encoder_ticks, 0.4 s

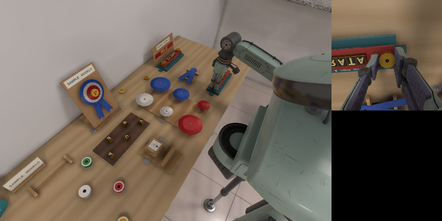R joints 120 103 -78 105 105 -98 -6, 421 -431 917, 0 0 -100, 12 99 0, 26. Torso joints 600. Base. Camera 293 351 1586, 30 -55 -78, -85 -53 4
3413,3214,1161,3243,3246,934,1982,26,600,0,0,2048

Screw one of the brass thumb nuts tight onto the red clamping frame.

3414,3219,1157,3244,3248,938,2581,18,600,0,0,2048
